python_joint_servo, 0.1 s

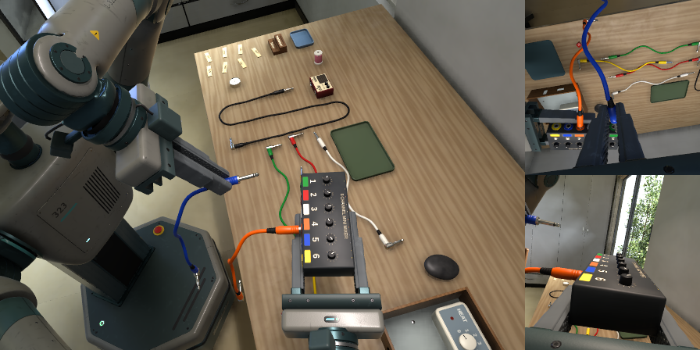R joints 93 19 -75 51 -11 79 -77, 696 37 1078, -34 94 0, 94 34 2, 70. L joints 146 5 -101 78 118 -105 -80, 541 12 1162, 37 28 -89, -58 82 2, 11. Torso joints 452. Camera 777 -232 1601, -33 50 -80, 91 38 -14
right.servo_j([1.630, 0.330, -1.305, 0.892, -0.187, 1.376, -1.338])
right.gripper.move(0.070)
left.servo_j([2.552, 0.092, -1.770, 1.361, 2.066, -1.834, -1.388])
left.gripper.move(0.011)
torso.move(0.452)

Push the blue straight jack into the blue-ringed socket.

right.servo_j([1.630, 0.331, -1.305, 0.894, -0.185, 1.375, -1.336])
right.gripper.move(0.060)
left.servo_j([2.484, 0.032, -1.740, 1.266, 1.987, -1.760, -1.576])
left.gripper.move(0.000)
